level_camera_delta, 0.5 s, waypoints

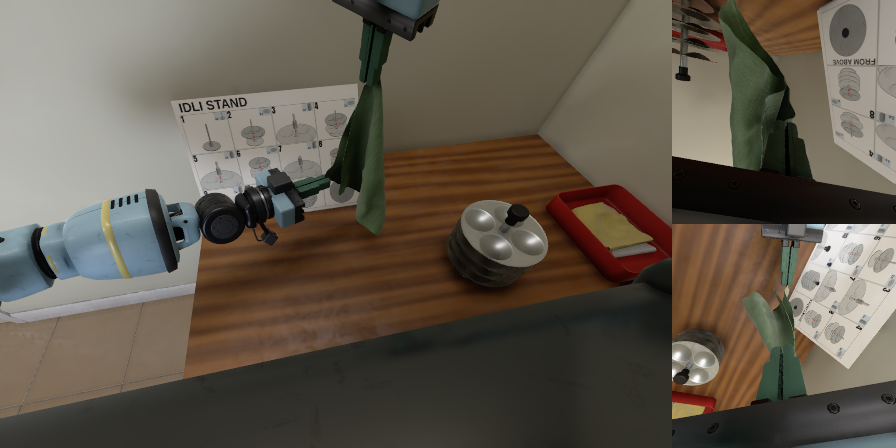R 48 170 389, -5 98 19, -76 -16 62, 2. L -27 382 390, 82 14 55, -56 -1 83, 2. Base. Camera 567, 0 80 60, 100 0 0

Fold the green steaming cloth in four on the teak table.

R499506500501461494502 L476488494491509517498
